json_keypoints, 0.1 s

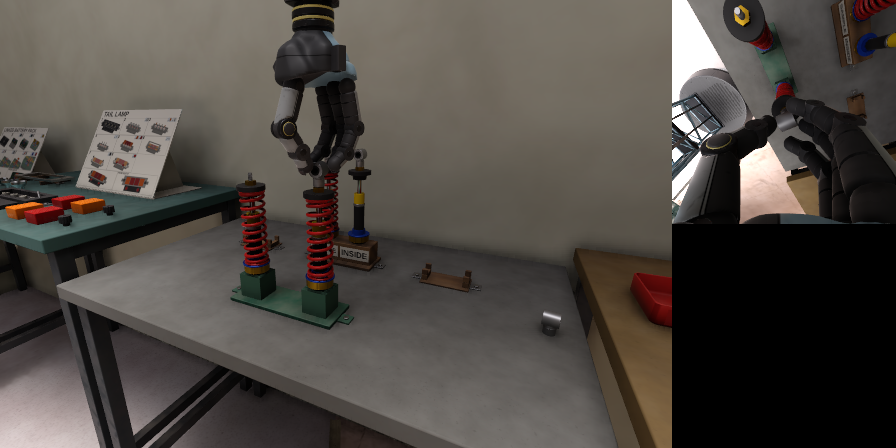R 640 -13 280, 0 -1 -100, 86 -50 1, 29, tips 0 -22 176, 30 11 175, 0 31 180, -30 11 175. Camera 141 -244 343, 89 35 -30, 37 -93 0
{"arm": {"points": [639.8, -12.0, 400.0, 618.8, -0.3, 279.8, 661.5, -25.1, 280.1], "thumb": [0.0, -21.9, 176.3], "index": [30.3, 11.1, 175.4], "middle": [0.0, 30.7, 179.9], "ring": [-30.3, 11.4, 175.0]}}

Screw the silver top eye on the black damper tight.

{"arm": {"points": [640.6, -17.5, 416.8, 612.9, -2.6, 296.7, 668.9, -33.8, 297.0], "thumb": [0.0, -32.5, 175.7], "index": [30.3, 26.2, 177.3], "middle": [0.0, 37.3, 178.4], "ring": [-30.3, 25.6, 177.0]}}
